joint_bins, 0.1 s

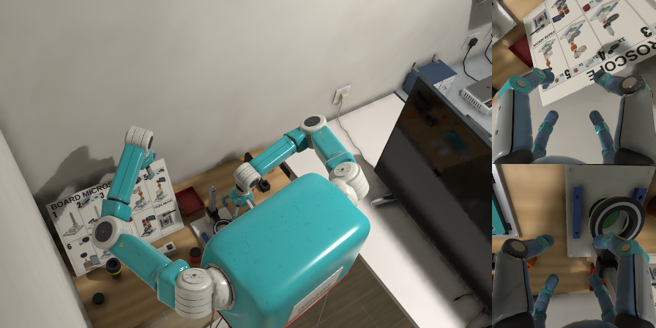R joints 60 42 -81 120 57 -80 54, 341 -131 898, 10 4 -99, 79 60 11, 66, tips 0 -41 123, 40 0 123, 0 39 123, -39 0 123. L joints 69 26 -41 79 57 -100 -33, 572 113 1087, 24 -8 -97, -9 99 -10, 67, tips 0 40 123, 40 0 123, 0 -40 123, -40 0 123. Torso joints 544. Base. Camera -352 557 2414, 43 -44 -79, -64 -77 8

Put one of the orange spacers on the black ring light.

125 145 130 135 124 137 132 117 128 125 128 129 128 128 128 126 128 130 128 128 128 128 128 128 128 128 128 136 128 128 128 128 128 128 128 128 128 128 128 128 127 128 128 128
